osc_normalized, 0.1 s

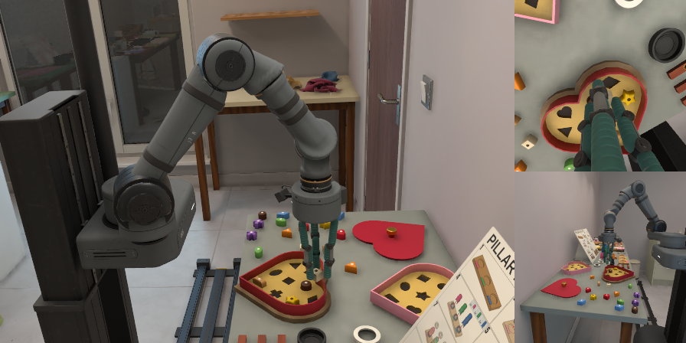R 451 -39 86, 1 0 -100, 11 -99 0, 27. Base. Camera 404 -950 696, -7 92 -38, 100 5 -6

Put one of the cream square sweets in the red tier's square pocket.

[-0.090, 0.083, -0.015, 0.002, -0.002, 0.074, 0.65, 0.000, 0.000, 0.000]
